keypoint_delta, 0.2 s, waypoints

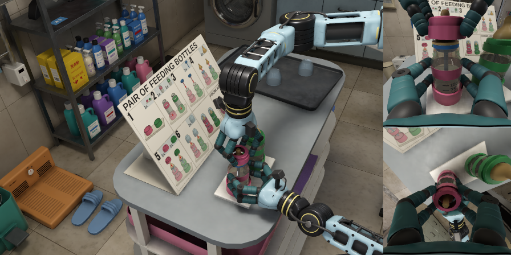R 70 685 705, 0 100 0, 83 0 56, 36, tips 19 -26 130, 19 26 131, -19 27 131, -19 -27 131. L 75 762 702, -73 0 69, 69 0 73, 49, tips 19 31 131, 19 -33 131, -19 -33 131, -19 32 131. Base. Camera 832, -5 64 76, 100 7 0

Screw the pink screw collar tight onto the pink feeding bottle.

R500518499512499509488500492t499519494i501468486m501468486r501531487 L500500500490500489510500510t500479494i500534489m500533489r500468489 B500500500
